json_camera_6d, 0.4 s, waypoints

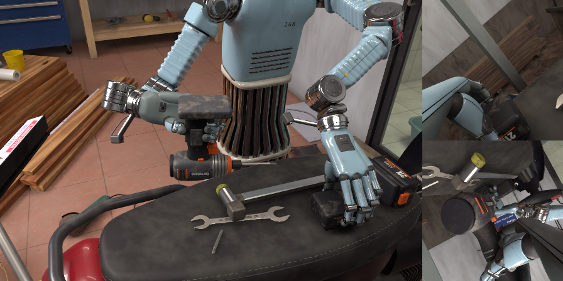R -35 -18 718, 15 24 -96, 97 15 19, 34, tips 17 65 128, 24 115 127, 7 116 127, -11 118 122, -27 115 106. L 273 137 796, 0 83 55, -21 -54 81, 79, tips 16 -38 128, 24 -134 128, 6 -134 128, -11 -134 122, -27 -134 106. Camera 598, 0 -83 -55
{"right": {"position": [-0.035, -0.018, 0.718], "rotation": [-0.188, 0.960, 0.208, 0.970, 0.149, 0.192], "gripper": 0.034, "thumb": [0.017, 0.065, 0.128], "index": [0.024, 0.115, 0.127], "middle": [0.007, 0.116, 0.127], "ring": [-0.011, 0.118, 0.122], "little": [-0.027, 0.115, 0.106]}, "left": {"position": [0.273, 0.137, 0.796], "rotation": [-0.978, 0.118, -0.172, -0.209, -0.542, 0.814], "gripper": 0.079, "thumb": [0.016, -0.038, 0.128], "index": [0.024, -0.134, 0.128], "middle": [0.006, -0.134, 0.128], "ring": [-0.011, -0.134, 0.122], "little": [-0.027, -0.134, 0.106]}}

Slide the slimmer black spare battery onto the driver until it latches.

{"right": {"position": [-0.021, -0.022, 0.722], "rotation": [-0.184, 0.960, 0.212, 0.971, 0.144, 0.190], "gripper": 0.019, "thumb": [0.016, 0.076, 0.126], "index": [0.023, 0.105, 0.125], "middle": [0.006, 0.111, 0.126], "ring": [-0.011, 0.114, 0.122], "little": [-0.027, 0.114, 0.106]}, "left": {"position": [0.273, 0.076, 0.758], "rotation": [-0.982, 0.108, -0.152, -0.187, -0.547, 0.816], "gripper": 0.064, "thumb": [0.016, -0.050, 0.129], "index": [0.024, -0.123, 0.128], "middle": [0.006, -0.128, 0.127], "ring": [-0.011, -0.131, 0.122], "little": [-0.027, -0.133, 0.106]}}
